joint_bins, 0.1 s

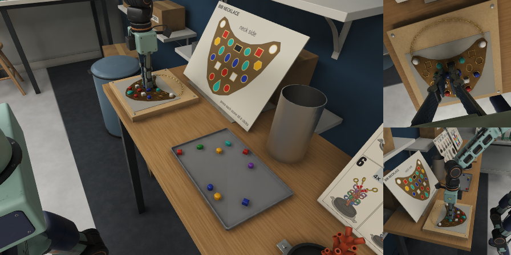R joints -49 53 -15 83 17 46 31, 483 361 48, 1 0 -100, -5 -100 0, 11. Torso joints 400. Base. Camera 163 -380 489, 44 64 -63, 83 -56 2

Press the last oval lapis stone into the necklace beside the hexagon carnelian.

128 128 128 128 128 128 128 0 128 128 128 128
